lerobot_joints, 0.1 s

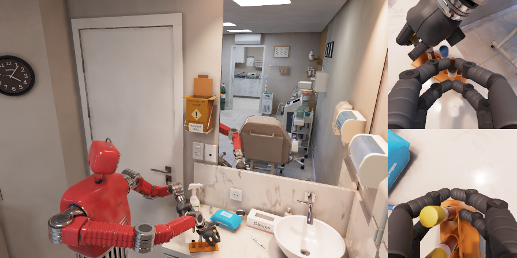R joints 85 -18 -101 55 -112 46 -29, 568 302 56, 39 45 -80, 44 -86 -27, 0, tips 18 -9 143, 18 5 141, -18 17 145, -18 -18 146. L joints -10 46 16 141 -120 70 -91, 425 280 130, 66 -41 -63, -53 -85 1, 0, tips 19 8 146, 18 -8 146, -18 -5 146, -18 5 146. Torso joints 444. Camera 914 -881 1099, -37 88 -29, 92 38 1
{"right_j1.pos": 84.7, "right_j2.pos": -18.1, "right_j3.pos": -101.2, "right_j4.pos": 54.7, "right_j5.pos": -111.7, "right_j6.pos": 46.1, "right_j7.pos": -29.0, "right_grip.pos": 0, "right_thumb_x.pos": 18.4, "right_thumb_y.pos": -8.9, "right_thumb_z.pos": 142.9, "right_index_x.pos": 18.4, "right_index_y.pos": 4.7, "right_index_z.pos": 141.3, "right_middle_x.pos": -18.4, "right_middle_y.pos": 17.3, "right_middle_z.pos": 145.5, "right_ring_x.pos": -18.4, "right_ring_y.pos": -18.4, "right_ring_z.pos": 146.0, "left_j1.pos": -10.2, "left_j2.pos": 45.8, "left_j3.pos": 16.2, "left_j4.pos": 141.2, "left_j5.pos": -119.9, "left_j6.pos": 70.0, "left_j7.pos": -91.0, "left_grip.pos": 0, "left_thumb_x.pos": 18.6, "left_thumb_y.pos": 8.0, "left_thumb_z.pos": 146.3, "left_index_x.pos": 18.4, "left_index_y.pos": -8.4, "left_index_z.pos": 146.4, "left_middle_x.pos": -18.4, "left_middle_y.pos": -5.2, "left_middle_z.pos": 146.0, "left_ring_x.pos": -18.4, "left_ring_y.pos": 5.5, "left_ring_z.pos": 145.9, "t1.pos": 443.8}

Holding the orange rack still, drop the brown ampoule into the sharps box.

{"right_j1.pos": 84.8, "right_j2.pos": -18.0, "right_j3.pos": -101.0, "right_j4.pos": 54.9, "right_j5.pos": -111.6, "right_j6.pos": 46.2, "right_j7.pos": -28.9, "right_grip.pos": 24, "right_thumb_x.pos": 18.4, "right_thumb_y.pos": -24.7, "right_thumb_z.pos": 146.9, "right_index_x.pos": 18.4, "right_index_y.pos": 24.0, "right_index_z.pos": 146.8, "right_middle_x.pos": -18.4, "right_middle_y.pos": 24.4, "right_middle_z.pos": 146.5, "right_ring_x.pos": -18.4, "right_ring_y.pos": -24.5, "right_ring_z.pos": 147.0, "left_j1.pos": -16.2, "left_j2.pos": 42.8, "left_j3.pos": 28.9, "left_j4.pos": 139.1, "left_j5.pos": -109.6, "left_j6.pos": 65.5, "left_j7.pos": -99.0, "left_grip.pos": 0, "left_thumb_x.pos": 18.5, "left_thumb_y.pos": -3.7, "left_thumb_z.pos": 140.4, "left_index_x.pos": 18.4, "left_index_y.pos": 8.5, "left_index_z.pos": 138.5, "left_middle_x.pos": -18.4, "left_middle_y.pos": 9.4, "left_middle_z.pos": 138.5, "left_ring_x.pos": -18.4, "left_ring_y.pos": -9.1, "left_ring_z.pos": 138.5, "t1.pos": 442.4}
